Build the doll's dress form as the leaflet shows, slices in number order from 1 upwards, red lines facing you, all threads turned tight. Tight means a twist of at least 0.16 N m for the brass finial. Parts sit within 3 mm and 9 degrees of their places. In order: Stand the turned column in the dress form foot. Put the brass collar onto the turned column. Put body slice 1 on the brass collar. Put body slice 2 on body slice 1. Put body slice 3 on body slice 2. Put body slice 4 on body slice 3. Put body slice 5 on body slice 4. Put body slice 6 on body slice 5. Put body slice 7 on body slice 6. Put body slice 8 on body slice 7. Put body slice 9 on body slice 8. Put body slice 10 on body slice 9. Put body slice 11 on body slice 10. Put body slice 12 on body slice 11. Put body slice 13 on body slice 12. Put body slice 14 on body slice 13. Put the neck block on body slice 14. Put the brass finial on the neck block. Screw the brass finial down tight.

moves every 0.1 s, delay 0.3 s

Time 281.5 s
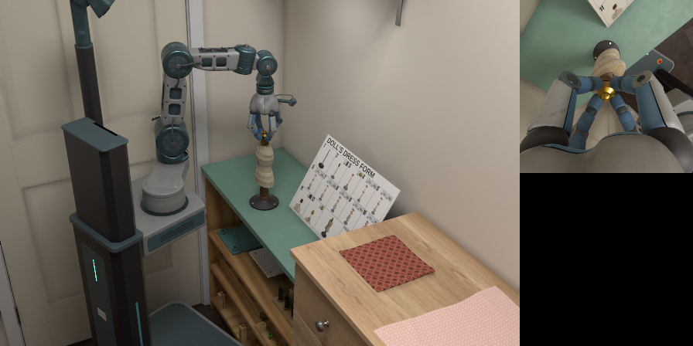C530 R506756752500600500412500453022t500480658i521500657m500521658r480500657e436683737

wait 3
Rt500507497i489500495m500488494r510500495
R500498500500496500500t500499500i501500500m500499500r501500500
R500498500500478500500t500498500i502500500m500502500r498500500
R500498500500459500500t500496500i504500500m500504500r496500500
R500499500500449500500t500494499i505500499m500506499r494500499
R500500500500447500500t500495500r495500500
R500501500500447500500t500498500i502500500m500503499r497500500e500501503
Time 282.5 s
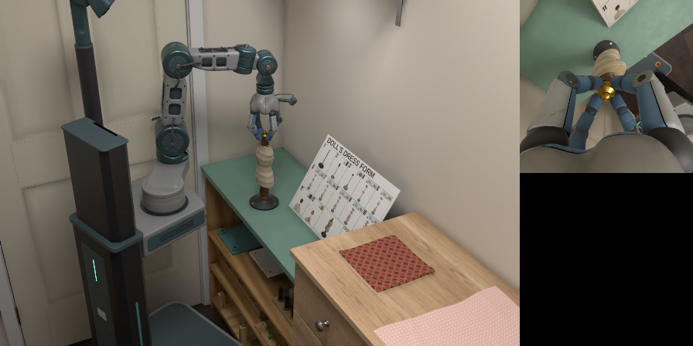C530 R507755752500600500424500435027t500477658i523500658m500523659r478500658e436683737

R500501500500446500500
R499500500500446500500
R501500500500446500500
R501500500500447500500
R500500500500447500500
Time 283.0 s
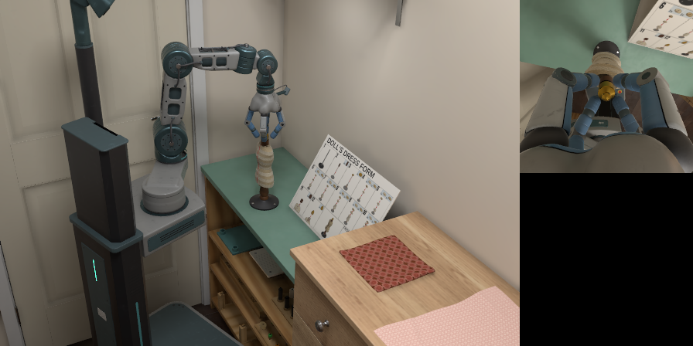C530 R506755752500600500509500400036t500472658i527500657m500528657r473500657e436683737

R499500500500446500500m500499500
R500500499500446500500
R500500500500447500500
R500500500500447500500
R500500500500446500500
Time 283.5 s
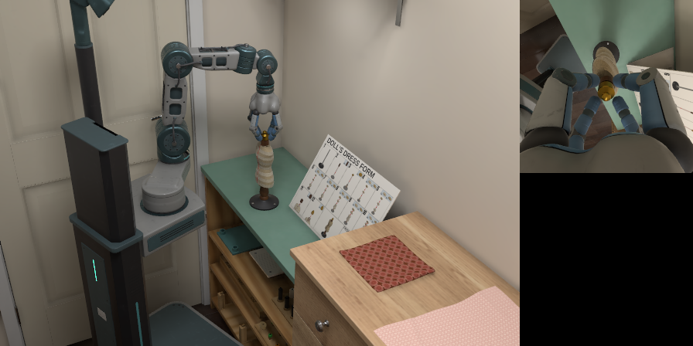C530 R507755752500600500587500451036t500473658i527500657m500528657r472500657e436683737

R500500500499446500500
R500500500499447500500
R500499500500447500500
R501500499500447500500
R500500500500446500500e501500501
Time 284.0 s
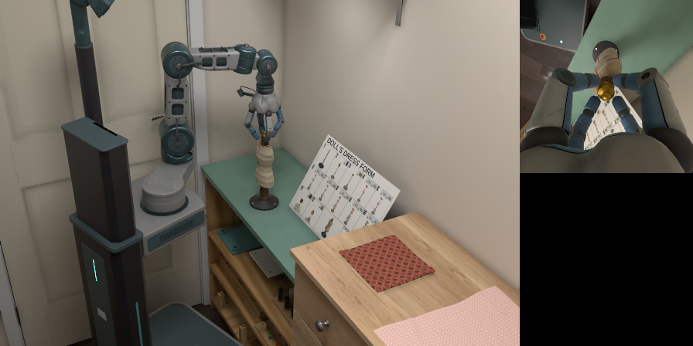C530 R506755752500600500590500544036t500473658i527500657m500527657r472500657e436682736

R500500501500446500500
R499499500500446500500
R501500499500447500500
R501500500500447500500
R500500500500447500500
